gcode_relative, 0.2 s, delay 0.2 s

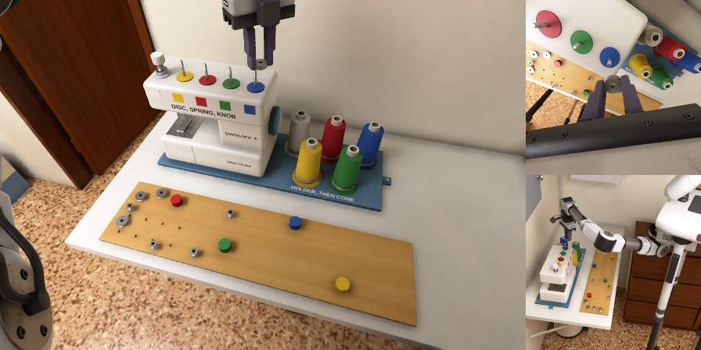R 755 95 307, 0 0 -100, 86 -51 0, 24. Base. Camera 324 -201 588, 54 37 -76, 55 -83 -1

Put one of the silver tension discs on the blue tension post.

G91 G1 X0.6 Y1.3 Z-5.1 A0.0 B0.0 C0.0 S20.8
